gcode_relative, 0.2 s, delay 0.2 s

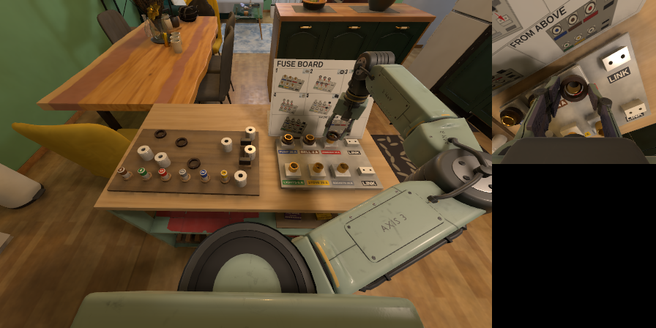R 724 -342 84, 0 0 -100, -51 -86 0, 48. Base. Head 1 53. Camera 230 1 537, 60 1 -80, 1 -100 0

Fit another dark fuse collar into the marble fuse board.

G91 G1 X0.0 Y0.2 Z-4.9 A0.0 B0.0 C0.0 S40.7
